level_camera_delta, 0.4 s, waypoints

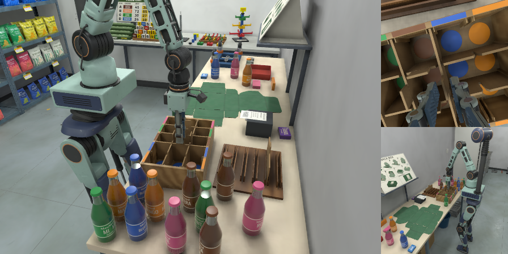R -37 525 812, 0 100 0, -18 0 -98, 22. Base. Camera 655, 0 52 86, 100 0 0

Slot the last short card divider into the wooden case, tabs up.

R548464494500477500500
